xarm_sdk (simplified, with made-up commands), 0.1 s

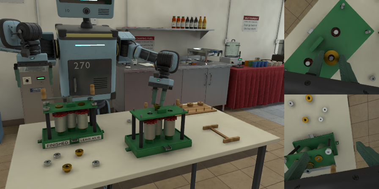R 442 -303 327, 0 1 -100, -1 -100 -1, 110. L 557 217 212, 13 -23 -97, -87 -49 0, 34. Base. Camera 1473 -272 540, -88 39 -27, 40 91 1
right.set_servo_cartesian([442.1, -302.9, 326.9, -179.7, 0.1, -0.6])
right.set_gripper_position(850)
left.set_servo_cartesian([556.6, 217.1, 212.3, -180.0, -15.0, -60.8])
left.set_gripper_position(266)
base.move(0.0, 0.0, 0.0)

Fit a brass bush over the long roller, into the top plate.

right.set_servo_cartesian([442.0, -302.9, 326.9, -179.7, 0.1, -0.6])
left.set_servo_cartesian([556.6, 217.1, 204.3, -179.9, -15.0, -60.8])
left.set_gripper_position(0)
base.move(-0.1, 0.1, 0.0)
